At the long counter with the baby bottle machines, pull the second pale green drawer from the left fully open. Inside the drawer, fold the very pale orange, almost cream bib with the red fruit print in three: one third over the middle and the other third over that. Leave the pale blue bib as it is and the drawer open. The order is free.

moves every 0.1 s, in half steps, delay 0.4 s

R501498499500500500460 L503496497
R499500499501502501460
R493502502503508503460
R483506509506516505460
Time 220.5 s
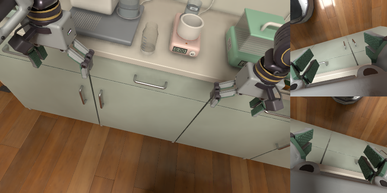C556 R578605314499600500402499518112e666561265 L458593327500600500401500517112e422566238

R471512517508526510460
R457520523511538512467
R446526530515548516500
R440530537518556519500
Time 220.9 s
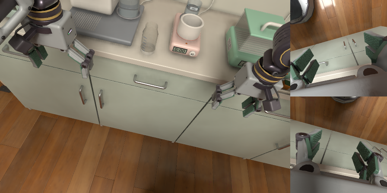C556 R576606315497600502403497524063e665562265 L458593327500600500401500517112e422566238

R434532540519560520500
R431534540519562520500
R431534540519562520500
R433534542521562522500
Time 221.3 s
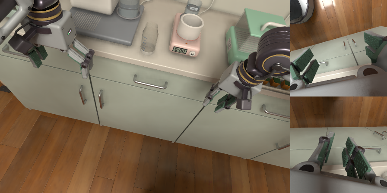C556 R565612322489598514418483554031e660565268 L458593327500600500401500517112e422566238

R433532542522562520500
R433532542521564519500
R431532540521564522500
R440530537519558520500
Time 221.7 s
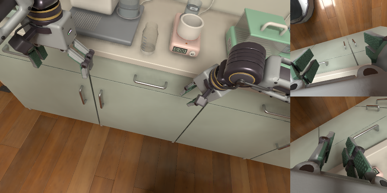C556 R550620331486593533453465581031e650567271 L458593327500600500401500517112e422566238

R452530535519552517500
R466534534513536512500
R481546536507516507500
R492544533
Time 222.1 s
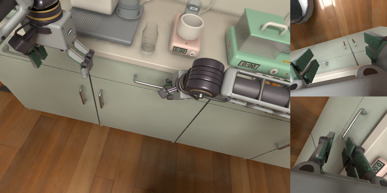C556 R535628340492587550499450587031e633571274 L458593327500600500401500517112e422566238

R498532523
R501514511
hold
hold
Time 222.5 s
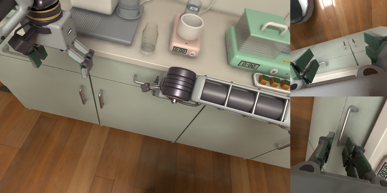C556 R530637348497583555516446583031e623576274 L458593327500600500401500517112e422566238

hold
hold
hold
R503496497
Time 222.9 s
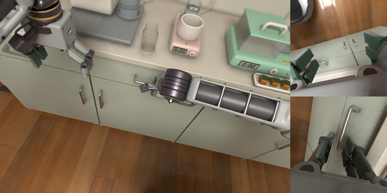C556 R529640350496583556516445582031e622578274 L458593327500600500401500517112e422566238

R504494496
hold
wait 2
R502504504
R501512511
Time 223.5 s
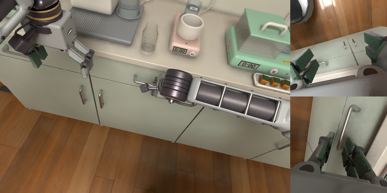C556 R530639350496583556516445582031e622577274 L458593327500600500401500517112e422566238

R500524521
R499534528
R499540531
R497536530
R500526524
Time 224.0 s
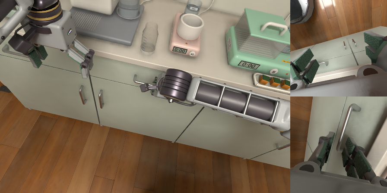C556 R530642352496583556516446582031e620579274 L458593327500600500401500517112e422566238

R499516516500500500469
R502506507
R502500504
R503496506
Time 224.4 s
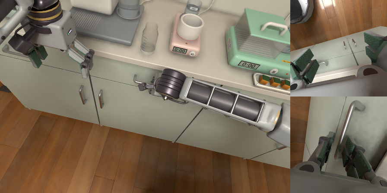C556 R529650359496583555516446583031e614585272 L458593327500600500401500517112e422566238

hold
hold
R501500496
R499500486
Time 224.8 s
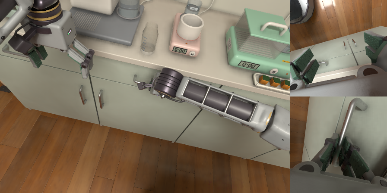C556 R529652361497583555516446583011e612586272 L458593326500600500401500517112e422566238

R497500468
R491500438
R484500410
R482500398
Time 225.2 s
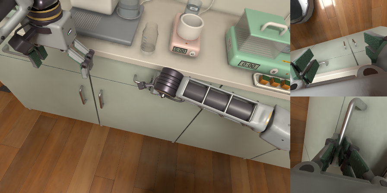C556 R529652361497583555516446583011e613586272 L458593327500600500401500517112e422566238

R482500395497500500500 L501496499
R481500393496500502500
R480500391493500502500
R480500391490500502500 L501496496
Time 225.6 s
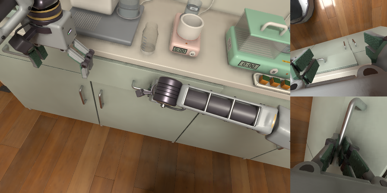C556 R526652345496583556516445582011e619583273 L458593326500600500401500517112e422566238

R480500391490500502500 L501496496
R480500391490500502500
R479502389490500502500
R479502389490500502500
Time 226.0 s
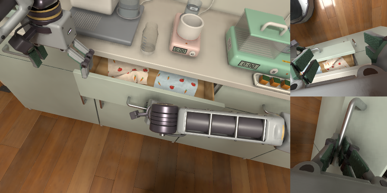C556 R522652326496583555516446583011e621581274 L458593327500600499401500517112e422566238

R480502391490500502500
R481502402
R486502417
R488502438
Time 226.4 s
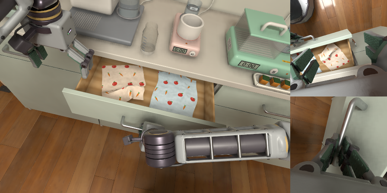C556 R518652304496585552516449585011e618581273 L458593327500600500401500517112e422566238

R492502455
R494502465
R496502469
R496502480
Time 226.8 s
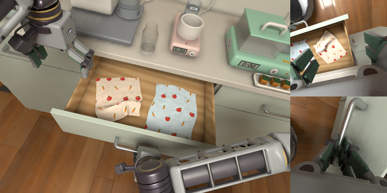C556 R514652285496586550516451586011e614581272 L458593327500600500401500517112e422566238

hold
R498502490
hold
R498502490496500502515 L503498497500502500460
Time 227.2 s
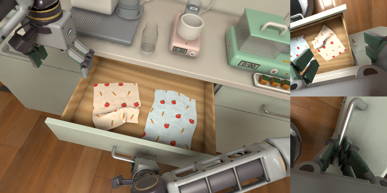C556 R513652280496586550516451586011e612582272 L458593327500600500401500517112e422566238

R498502493 L506502500500506500460
R500500494 L510508504500512500460
L516518512500520500466
R503494500 L523526516501530501500
R503490497496500502500 L526530519501534501500e508500521
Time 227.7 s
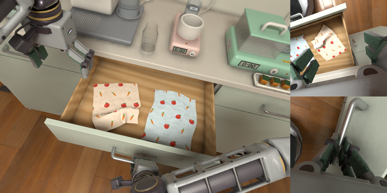C556 R513652279495587549516452586025e612582272 L458593327500600499402500519104e422566238

R503482497493500502500 L526532519500536500500e507506519
R503472494489500503500 L525534520500536500500e510498522
R503460494483500504500 L527532521501536499500
R503444494480500504500 L526530519501534499500
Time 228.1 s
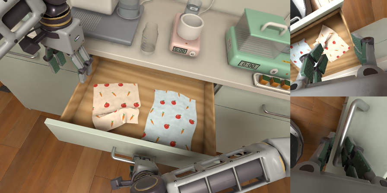C556 R513652279495588547516454587026e613582272 L463599330500600500408500538070e424565241

R503428497478500504474 L526532519501534501500
R499412501478500504500 L526532519501536501500
R498404511478500504500 L526532519501536499500
R494410530476496508500 L526532519501536499500
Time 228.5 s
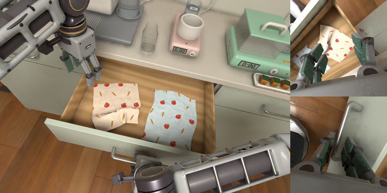C556 R514644278493593537517465592026e617581273 L468607335500600499421501561070e426564245

R494428554476492511500 L526532519500536500500
R493454580479488514500e507516501 L527532521501536501500
R492476595481488515500e499528499 L525532520503534500500
R492496601485488516500e491526498 L525534517501534499500e516502528
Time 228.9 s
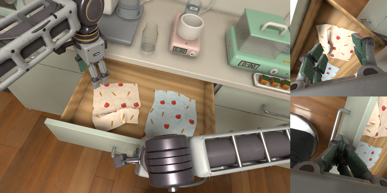C556 R513625282488597520517482597000e620578273 L473615340500600500441500580070e428563250

R492510601492488517500 L523532516501534499500
R493532594497488516500 L522542515500532500500
R494544581499490516500 L521542516501526501500
R496558564502492513500 L521550516501516501500
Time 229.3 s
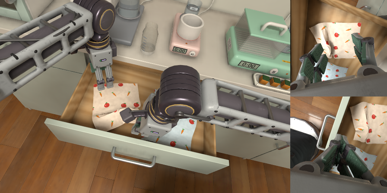C556 R511618301477597504510498600000e620581273 L479623345500600500464500593070e432562255

R498566550505492510500 L521556516501510499500
R499568531503494508500 L520560513501506499500e520504526
R498562517 L516556509500506500500
R499548507503498503500 L512542508
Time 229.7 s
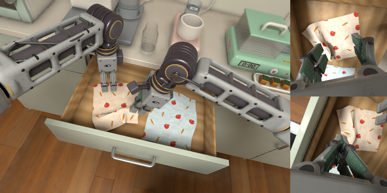C556 R510628320467594499502501600000e617587273 L483633349499600500482500598070e435563261

R500530503 L507528504503502500500
R501514501 L504512501503502500500
R501502499500500500500
hold
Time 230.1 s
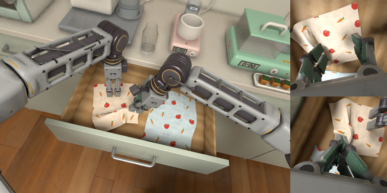C556 R509641325463593499498500600000e616594272 L486646352500600499487501599070e439565266

hold
hold
hold
L501494496
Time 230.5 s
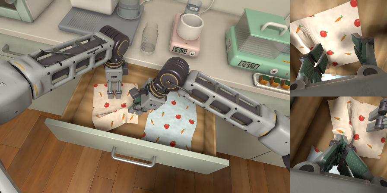C556 R509643326463593499498500600000e616595271 L487648352500600500488500599070e439565266

L503492494
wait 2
L501496499
hold
R501500499 L501500499
R499508499 L501508499
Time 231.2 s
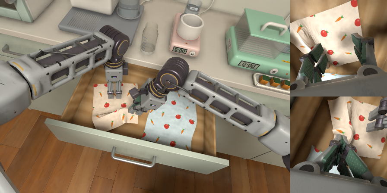C556 R509643326463593499498500600000e616595271 L487647352500600500488500599070e439565266

R494522500 L501522499e503520508
R490540502 L500538497e503526508
R490548502 L500548497
R492544500 L501542499
R494532500 L503530497
R499524499 L503522497
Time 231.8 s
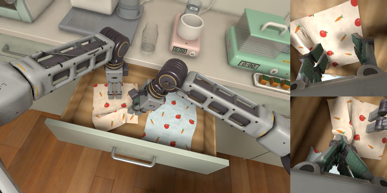C556 R508647326463593499498500600000e613597270 L487651352500600500488500599070e439568267

R500520497 L501518499
R501516496 L501516499
R500512497 L500512497
hold
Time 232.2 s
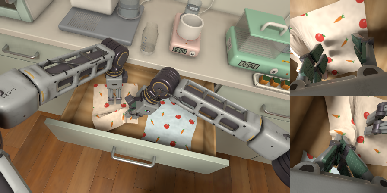C556 R506657327463593499498500600000e610600269 L487661352500600500488500599070e440571268

R503498497
hold
hold
R501500499 L501500499
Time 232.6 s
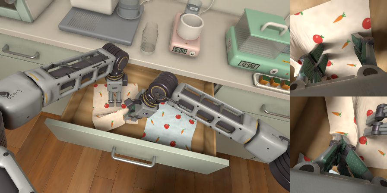C556 R506661327463593499498500600000e610602268 L487664352500600500488500599070e440572269

R501504499 L501504499
hold
hold
R501502490500504500500 L506502500500506500500
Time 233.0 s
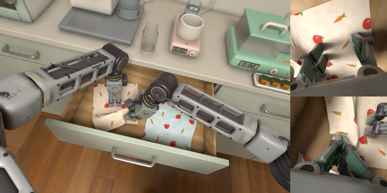C556 R506661327463593499498500600000e610602269 L487664352500600500488500599070e440572269

R499502480500508500500 L510502504500510500500
R499502472500510500500 L513502506500514500500
R500502467500512500500 L516502506500518500500
R500502465500512500500 L516502506500520500500
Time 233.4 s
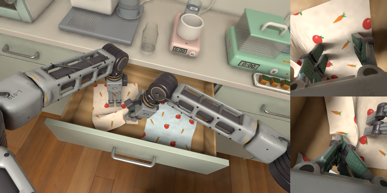C556 R506661327463593499499500600000e610602269 L487664352500600500488500599071e440572269

R498502463499512501500 L517502508500522500500
R497502465499514501500 L517502508500522500500
R498504466500514500500 L516502506500520500500e516496515
R500504470500512500500e508512497 L514502505500516500500
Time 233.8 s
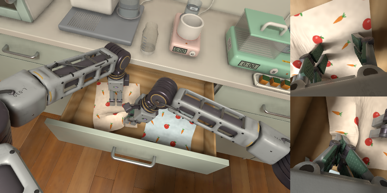C556 R505661321463593503506499600000e615603269 L489664354500600500499500600071e443572271

R500504476499508501500 L512502505500512500500
R501504484497504500500 L507502501500508500500
hold
hold
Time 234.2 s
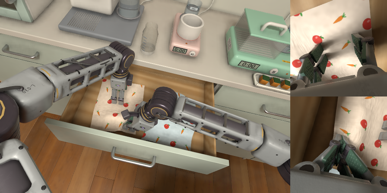C556 R505661315463593507516499599000e618604270 L492664356500600500514500599071e445572274

R500492494 L500490497
R501480496500500500540 L500476494500500500490
R504470498501500501540 L491458483500500497500
R507470501500500500540 L481446467500500494500
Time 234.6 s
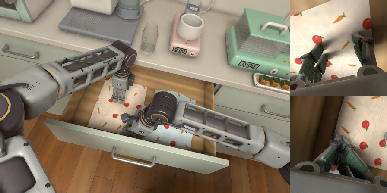C556 R505661313463593507519500598000e619604269 L494664356500600500519500598071e446572274

R507478504500500500540 L465452441498500490500
R506488505500500503522 L452466422498500487500
R507494507 L443480411495500487500
R507496507 L445488409495500487500
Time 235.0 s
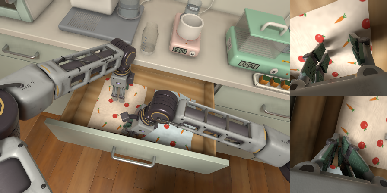C556 R505657313463593507519500598028e620602270 L492659354501600500519500598061e441570269

R507494507500500503500 L449500416497500489500
R509494505 L457510426498500490500
R509496505502500504500 L468516444497500492500
R507496507 L480516466
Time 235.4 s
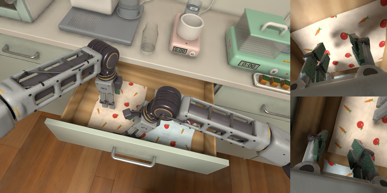C556 R506655314462592507519500598060e621602270 L481653338510599499519499598061e426575249

L492510485
L498502493
hold
hold
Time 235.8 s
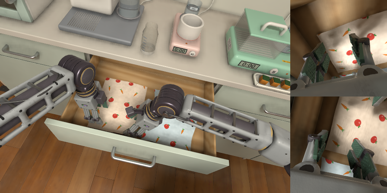C556 R508655316460591508519500598060e623603270 L472656324517598498518499598061e421579235

R499506499 L501506496
R494516500 L501518493
R494522500 L501524493
R497522500 L501522496
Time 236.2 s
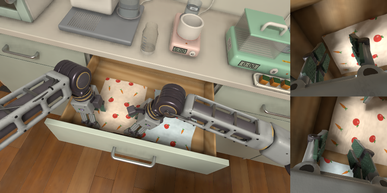C556 R508655316460591508519500598060e623603270 L472656323517599497518500598061e420579235

R499520499 L500518497
R501516499 L500514497
R501508499 L501508499
hold
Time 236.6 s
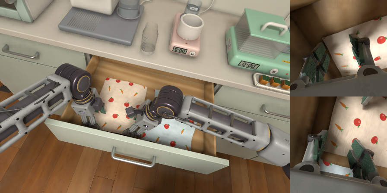C556 R507659317460591507519500598060e621604270 L472661322517599497518500598061e421580235

R503508500
hold
R503508500503500500490 L500504497499500499490
R503504497 L500502494
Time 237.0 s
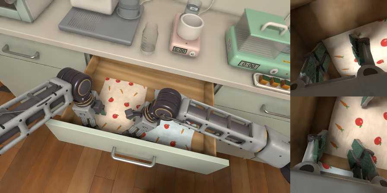C556 R506661317460591507518501598060e620605269 L472663322517599498518499598061e421580236

R503502497501502499490 L500500494499500499490
R503502497501502499490 L500500492499500499490
R503502497503500500490 L500502492500500500490
R504502496503500500490 L498502490500500500490
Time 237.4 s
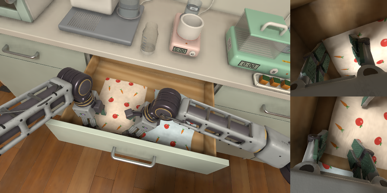C556 R506661316460591507518501598051e621605269 L472663322517599497518500598059e421580236

R503502494501500501490 L498502490497500500490
R503502494501500501490 L500502492497500500490
R503504494501500499490 L500502492497500500490
R501504496501500499490 L499504489499500499490
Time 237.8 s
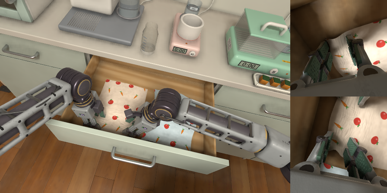C556 R506660316460591507519501598036e621605270 L472663322517599498519499598040e420580234

R500504494500500500491 L498504490499500499490
R501502493500500500494 L498504490499500501490
R503502494500500500495 L498504493499500501493
R504500496 L497502494500500500495
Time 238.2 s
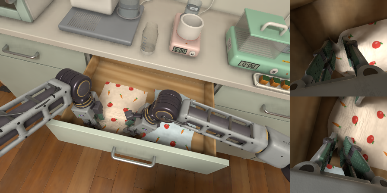C556 R506660315460591507519500598016e621605270 L472662320517599497519499598020e420580233

R504498496 L498500496
R504496498501500499500 L497498497
R504494498 L499496499
L499496499
